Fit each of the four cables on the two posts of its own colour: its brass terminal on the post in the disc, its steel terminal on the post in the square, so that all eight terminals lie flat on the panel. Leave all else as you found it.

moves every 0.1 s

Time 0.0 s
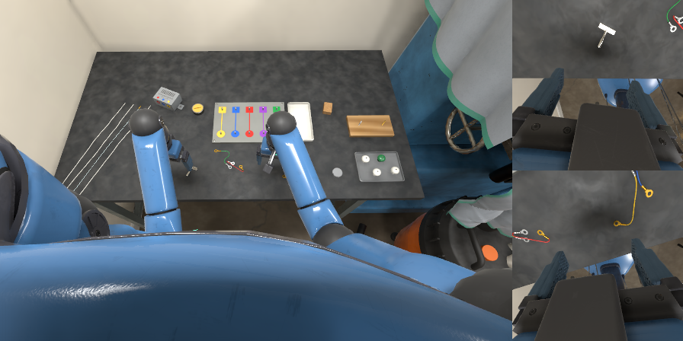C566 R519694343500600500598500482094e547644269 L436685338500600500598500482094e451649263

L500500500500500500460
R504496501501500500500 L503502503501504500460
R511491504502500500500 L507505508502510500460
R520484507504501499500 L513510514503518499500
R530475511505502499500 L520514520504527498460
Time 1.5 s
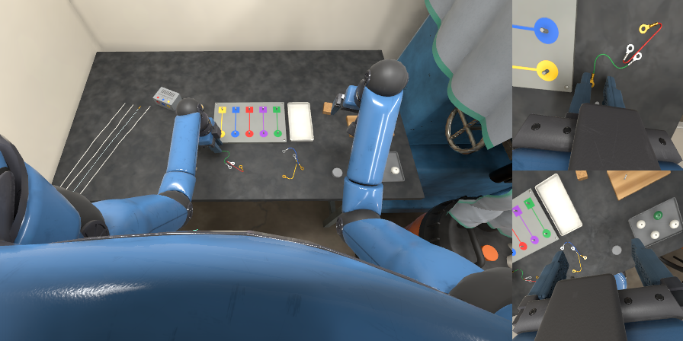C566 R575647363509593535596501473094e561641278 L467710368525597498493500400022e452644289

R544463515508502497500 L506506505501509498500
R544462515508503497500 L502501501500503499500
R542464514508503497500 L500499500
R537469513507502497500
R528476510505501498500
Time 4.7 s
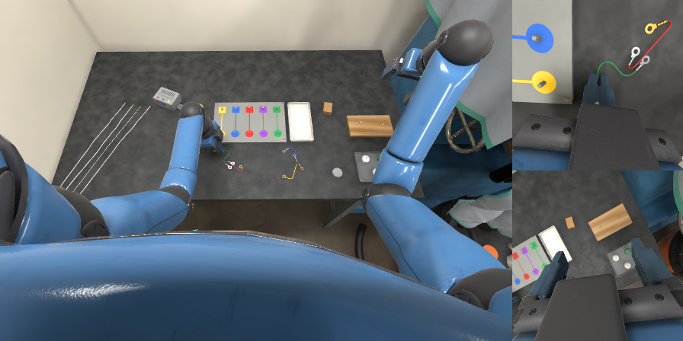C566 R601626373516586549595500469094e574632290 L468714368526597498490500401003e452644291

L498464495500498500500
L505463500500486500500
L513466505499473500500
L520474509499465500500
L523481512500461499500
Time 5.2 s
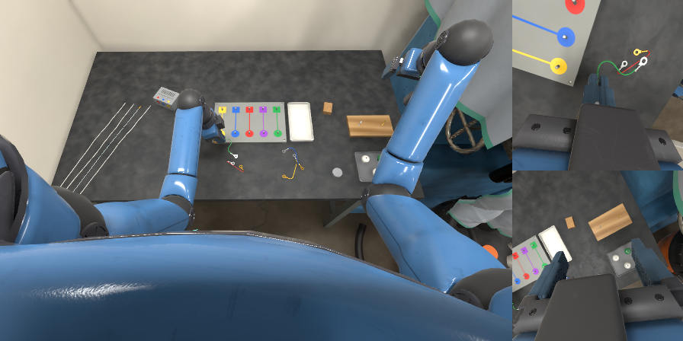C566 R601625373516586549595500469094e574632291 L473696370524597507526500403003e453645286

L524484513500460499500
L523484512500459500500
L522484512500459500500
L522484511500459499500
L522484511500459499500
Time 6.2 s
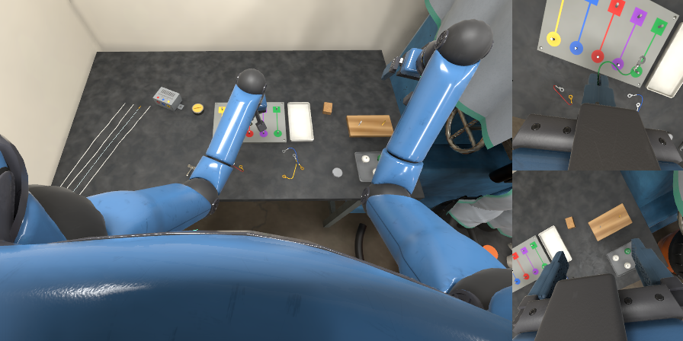C566 R601626373516586549595500469094e574632291 L498679382493597525596500527003e469639296

L521485508500459500500
L522485508500459500500
L523484508501459500500
L523484508501460500500
L522484507500461499500
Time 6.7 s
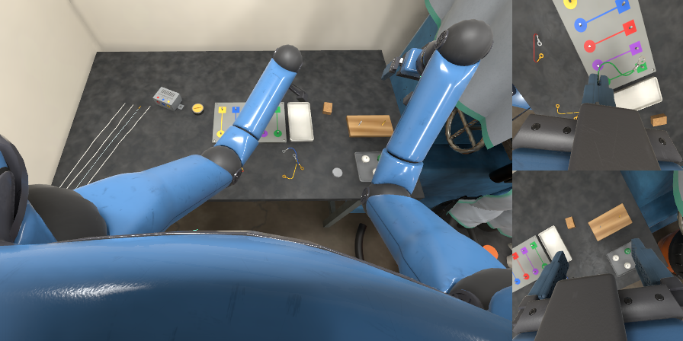C566 R601626373516586549595500469094e574632291 L510671387476596513549500587003e483625311

L520485506500463499500
L516489504500472500500
L510493502500483500500
L504496501500492499500
hold
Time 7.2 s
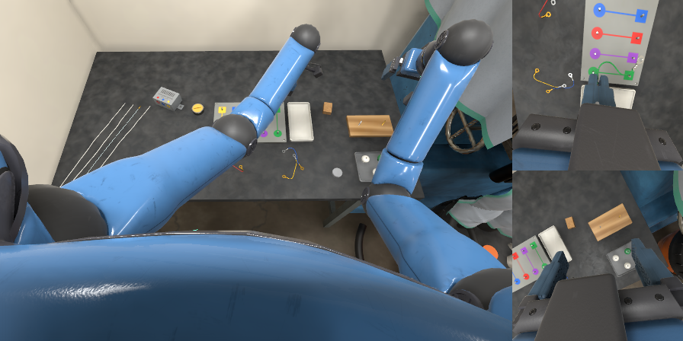C566 R601626373516586549595500469094e574632290 L517665389473596501506501600003e490612320

L500500500501499500500
L500500500
hold
hold
R500503500e500503500 L500503500e500502501
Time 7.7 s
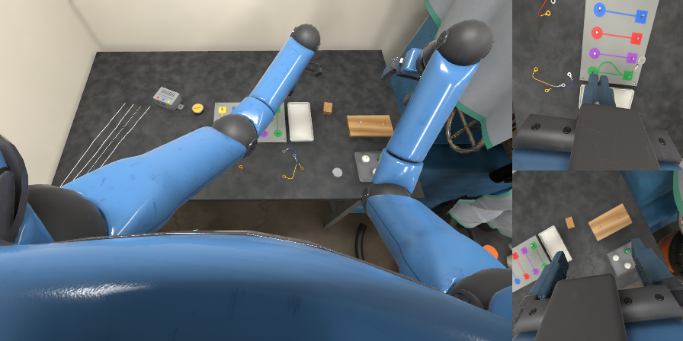C566 R601626373516586549595500469094e574632291 L518665389473596502505500600003e491613320

R500508500e500509500 L500508500e500508501
R500514499e500515500 L500513500e500514500
R500518500e500519499 L500518500e500518500
R500523500e499521498 L500523500e500519500
R500524500e499522497 L500524500e500519500
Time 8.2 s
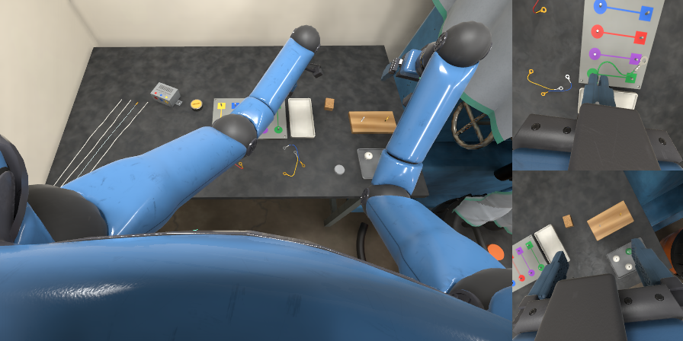C566 R601627373516586549595500469094e574632290 L518667389473596501505500600003e491612321

R500521500e499521499 L500521499e500519500
R500519500e500520500 L499519499e500519500
R499517499e500519501 L499518499e500519500
R499518499e500519500 L500518500e500518501
R500518500e500519500 L500518500e500518501
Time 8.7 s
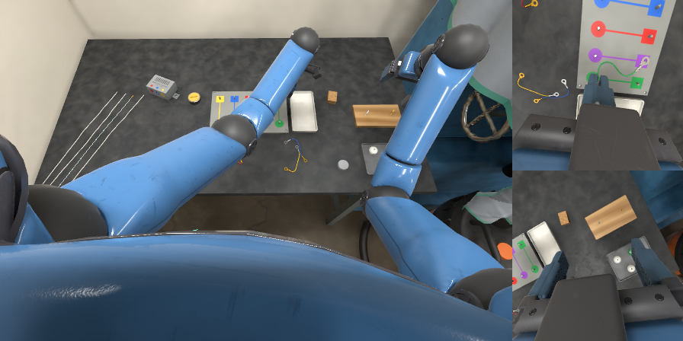C566 R601627373516586549595500469094e574633289 L518667389473596501505500600003e491613320

R500517500e500518501 L500517500e500518501
R500518500e500519500 L500518500e500518500
R500518500e500519500 L500518500e500519500
R500518500e500519501 L500518499e500519500
R500518500e500519500 L500518499e500519500
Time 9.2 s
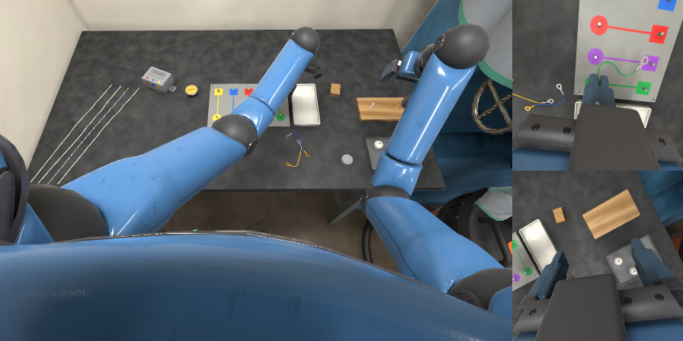C566 R601627373516586549595500469094e574633290 L518667389473596502505500600003e491613320

R500518500e500519500 L500518500e500518501
R500518499e500519500 L500518500e500518501
R500518499e500519500 L500518500e500519501
R500518500e500519501 L500518500e500519500
R500516500e500519502 L499516500e500519500
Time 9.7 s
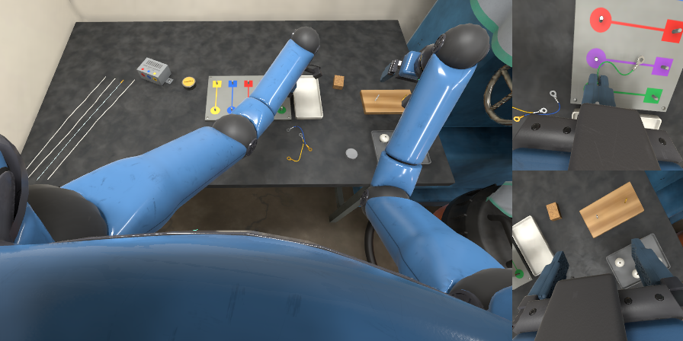C566 R601627373516586549595500469094e574633290 L518667389473596502505500600003e491612321

R500512500e501517504 L499512500e500519500
R500507500e501510503 L500507499e500512500
hold
hold
hold
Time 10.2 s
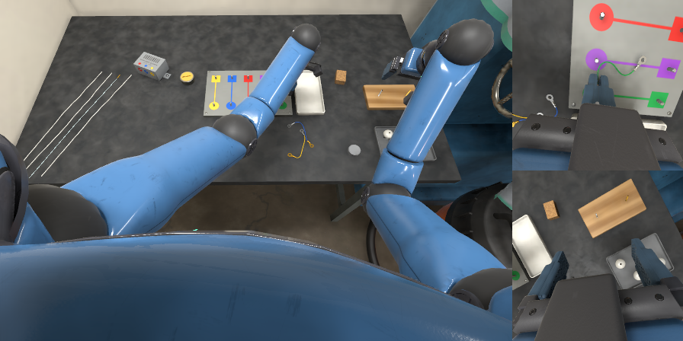C566 R601625373516586549595500469094e574632291 L518665389473596502505500600003e491613320

hold
hold
L501503499499500499500
L503506498
L502507498
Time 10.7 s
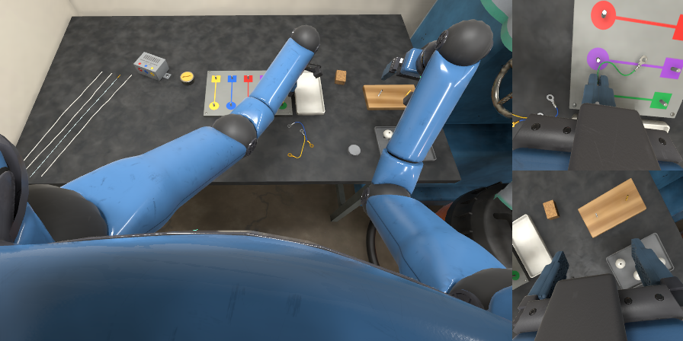C566 R601626373516586549595500469094e574632290 L518666389474597501505501600003e491612320

L501507499
L500508500500500502500
L500508500500500504510
L500505499501500502506
hold
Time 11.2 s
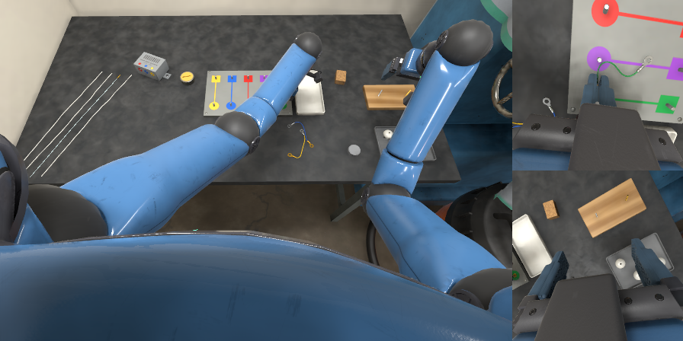C566 R601626373516586549595500469094e574632290 L518670388471596501505501600005e492611321

L499501500500500500500
hold
hold
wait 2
L500501500500500500506
L500501499
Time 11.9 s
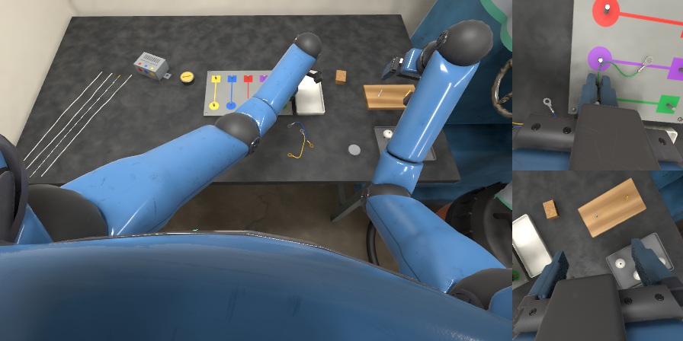C566 R601626373516586549595500469094e574632291 L518670388471596501505500600008e492611321

L500501497
hold
hold
L501495499
L503490499
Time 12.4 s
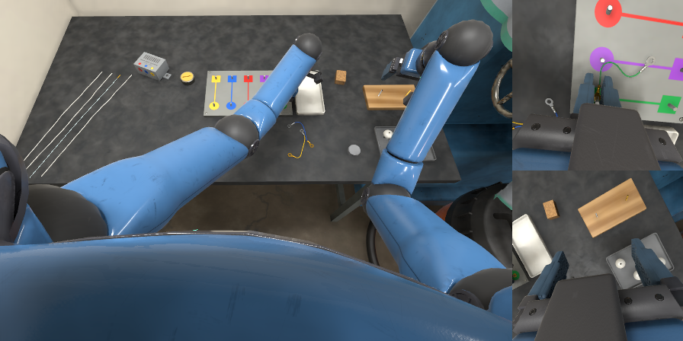C566 R601626373516586549595500469094e574632291 L518670388471596501505500600014e492612320

L504487500
L504487500
L502492500
hold
hold
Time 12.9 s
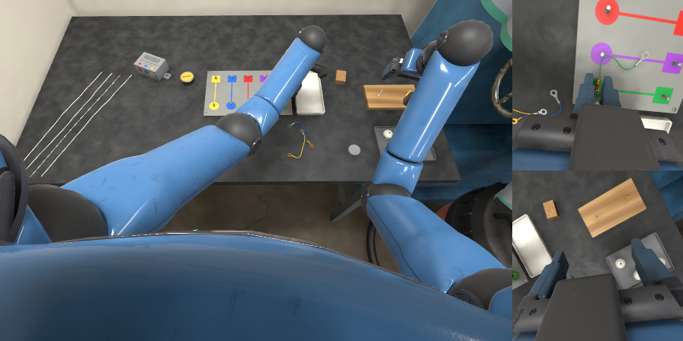C566 R601626373516586549595500469094e574632291 L520665388471596501505500600014e493611320

L499497501500507500508
L499493503500515500500
L498492505500526499500
L498492507500535499500
L497492507500539499500
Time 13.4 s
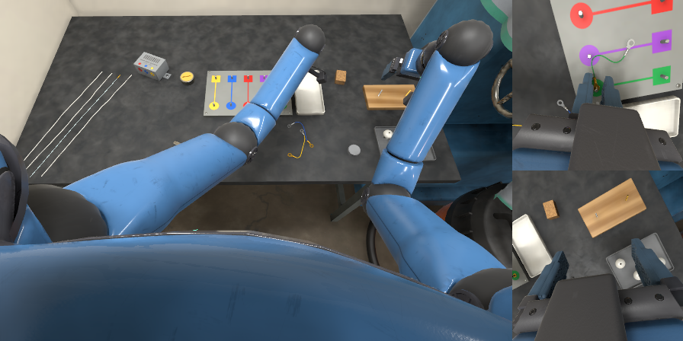C566 R601626373516586549595500469094e574632291 L519662390475596511542500591023e490616317

L497492508499541499500
L498492508499542500500
L499492507499542500500
L498492507499541499500
L498492506499541499500
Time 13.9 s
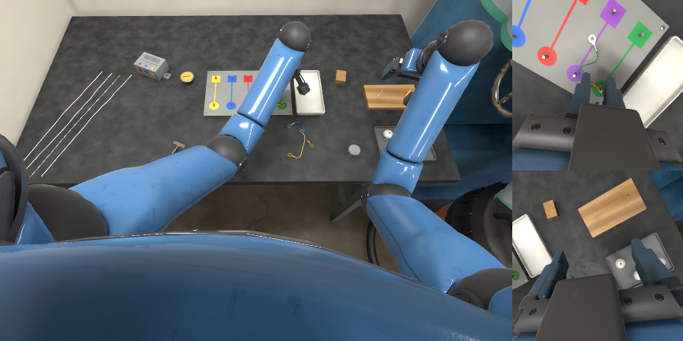C566 R601626373516586549595500469094e574632290 L518658394489597524591500541022e484623314

L499492505499542500500
L499492505499542500500
L498493505499541500500
L498492505499541500500
L498492505499541501500
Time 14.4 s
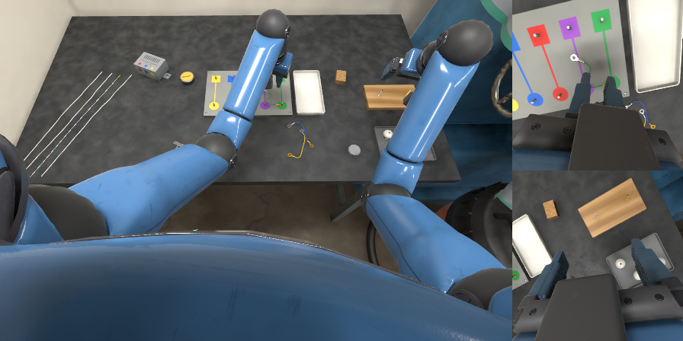C566 R601626373516586549595500469094e574632290 L518654397509597522593500463022e479623316

L498492504499542501500
L498492503499542501500
L497491503500541501500
L496491503500541501500
L496492503499542501500
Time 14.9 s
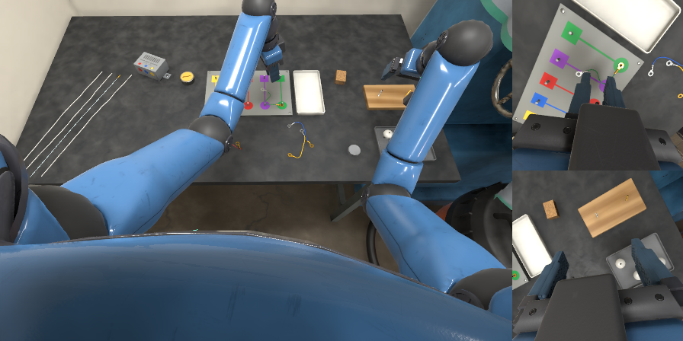C566 R601626373516586549595500469094e574632290 L516649399521598507530500404022e477616324

L496492504500542501500
L496491503500541501500
L495492503500539501500
L495492503501537501500
L496494502501528501500
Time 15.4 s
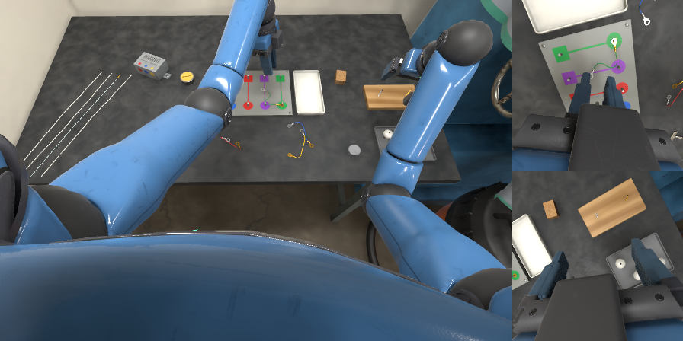C566 R601626373516586549595500469094e574632290 L514644401518598491454500411022e477605332

L498496501500518501500
L499498501500509500500
hold
hold
hold
R500501499 L500502499
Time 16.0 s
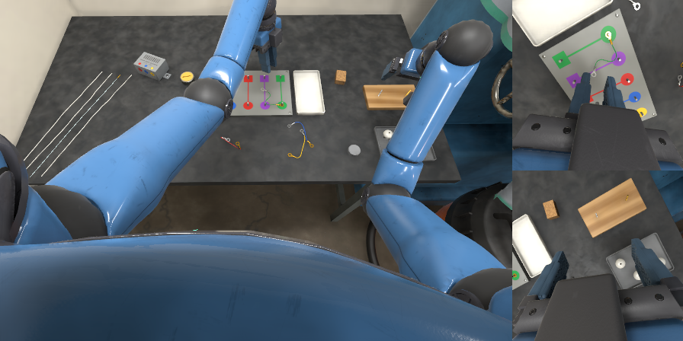C566 R601626373516586549595500469094e574632290 L513643401515598488440500420022e478602334

R500507499e500509500 L500508499e500509500
R500516500e500517501 L500516500e500517500
R500522501e499522499 L500522500e500521500
R500524501e499522498 L500524501e500521499
R500524500e499522498 L500524500e500521499
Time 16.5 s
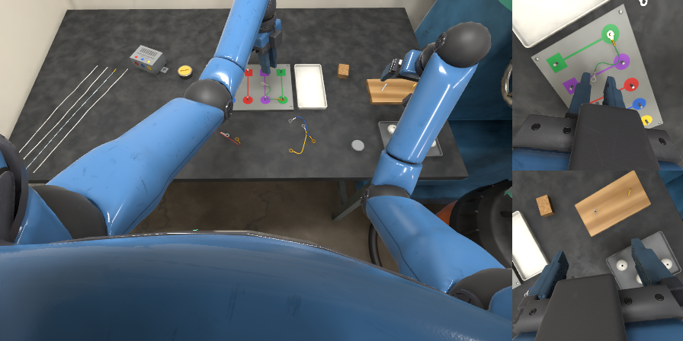C566 R601627373516586549595500469094e574633290 L513645401515598488440500420022e478602334

R500520499e500520499 L500520499e500520500
R500517499e500519500 L500517499e500519500
R500516500e500519501 L500516500e500519500
R500513500e501518504 L500513500e501518501
hold
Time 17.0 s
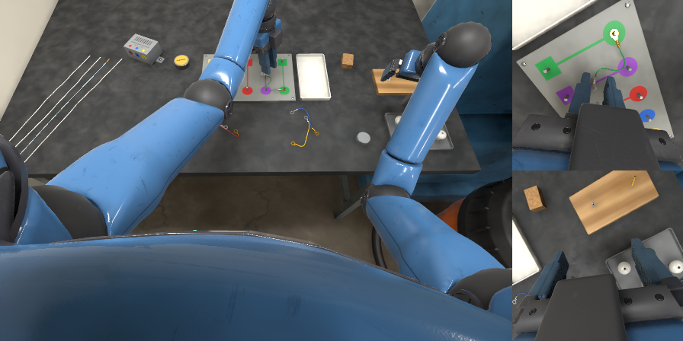C566 R601627373516586549595500469094e574633290 L513644401515598488440500420022e478603334

L500500500
hold
R499501499
hold
L500502500500500500492
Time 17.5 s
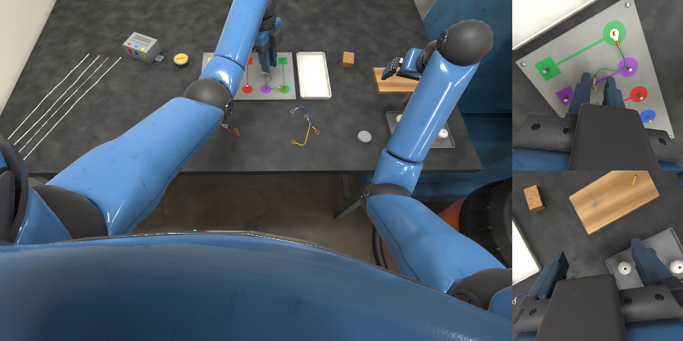C566 R601626373516586549595500469094e574632291 L513643401515598488440500420022e478602334

L500506501500499500500
L500511501
L500513500500499500500
L501513500
L501511500
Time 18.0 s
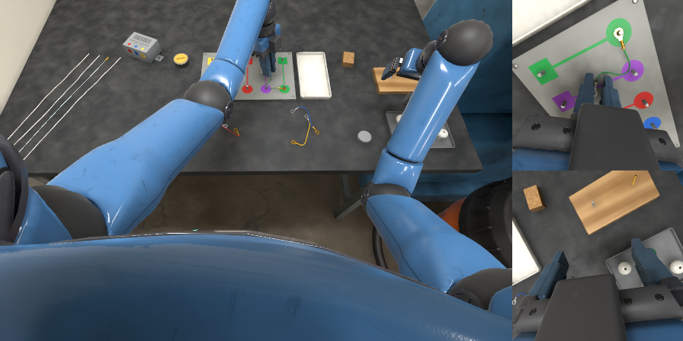C566 R601626373516586549595500469094e574632291 L513648402516598488441500419014e478603334

L500507500
hold
hold
L500501500500500500486
hold
hold
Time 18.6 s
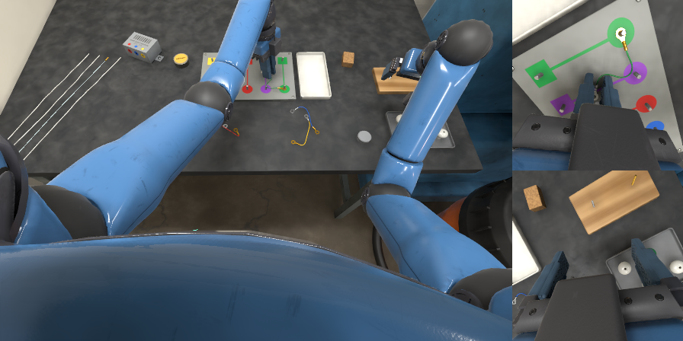C566 R601626373516586549595500469094e574632291 L513651402516598489441500419014e478603334

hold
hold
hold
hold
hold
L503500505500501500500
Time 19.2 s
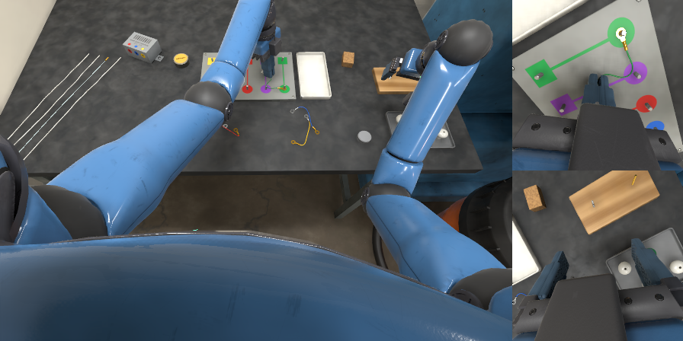C566 R601626373516586549595500469094e574632291 L513651402516598489441500419003e478603334

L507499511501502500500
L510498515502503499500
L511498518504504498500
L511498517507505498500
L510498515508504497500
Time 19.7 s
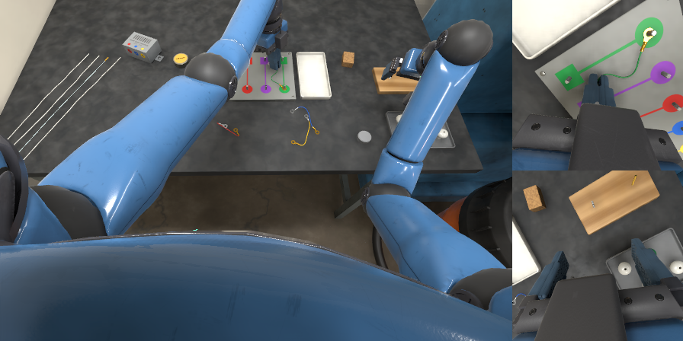C566 R601626373516586549595500469094e574632290 L519650410517598495435507424004e481590338

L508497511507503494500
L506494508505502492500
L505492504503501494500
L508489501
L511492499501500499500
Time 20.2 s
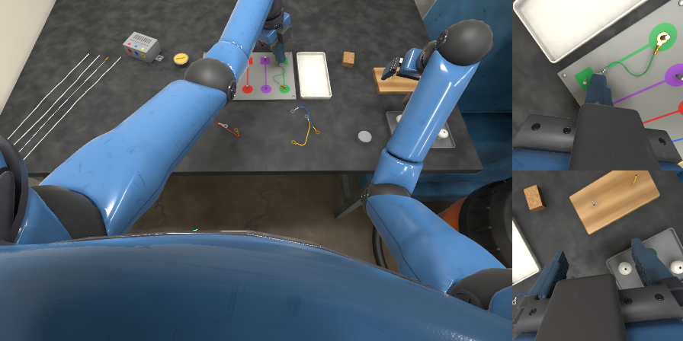C566 R601626373516586549595500469094e574632290 L523646413526596501435518427000e480593338

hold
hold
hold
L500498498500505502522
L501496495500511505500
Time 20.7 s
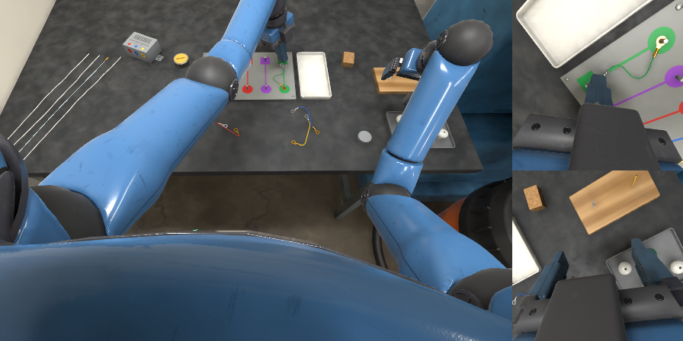C566 R601626373516586549595500469094e574632290 L525645413524597500430517430000e482592338

L502493493501517509500
L501492492503522512500
L501491492504523513500
L501492492504522512500
L501493494503517508500
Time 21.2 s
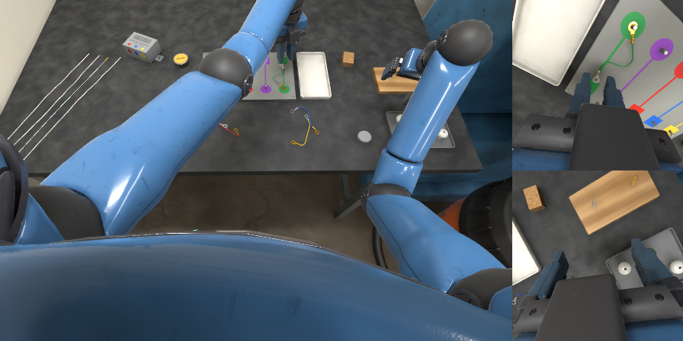C566 R601626373516586549595500469094e574632291 L525641409503600500407503464022e488587337

L500496496502510505500
L500498499501504503500
L500499499500501501500
hold
L500500500
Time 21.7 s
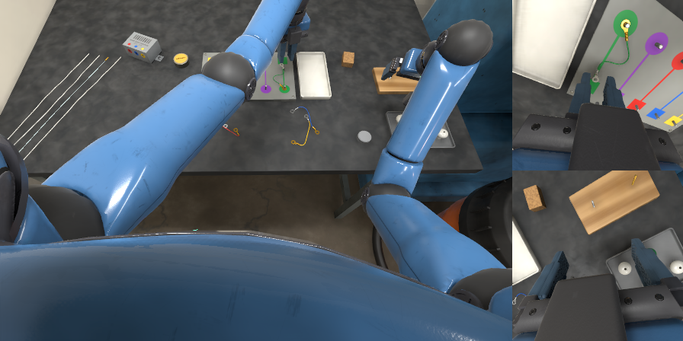C566 R601626373516586549595500469094e574632291 L525641408500600501405500470022e490588336

hold
hold
R500500500 L500500500
R500504500e500505500 L500504500e500505500
R500510500e500511500 L500510500e500511500
R500513500e500514500 L500513500e500514500
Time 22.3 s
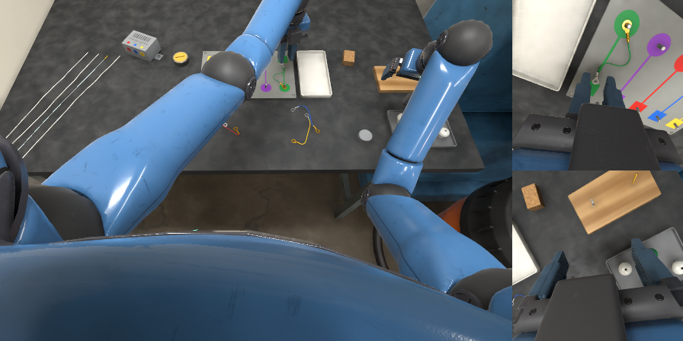C566 R601626373516586549595500469094e574632291 L525641408500600501405500470022e490587336

R500510500e500510500 L500510500e500511500
hold
hold
L499506498500500500492
L499513498
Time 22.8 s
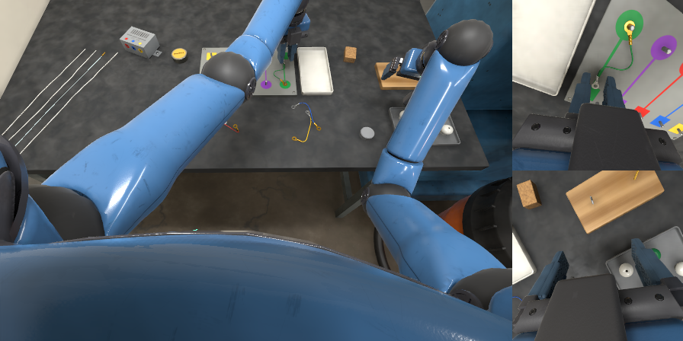C566 R601626373516586549595500469094e574632291 L525642408500600501405500470022e490588336

L499513499
L499510500
L499506499
L500501499
hold
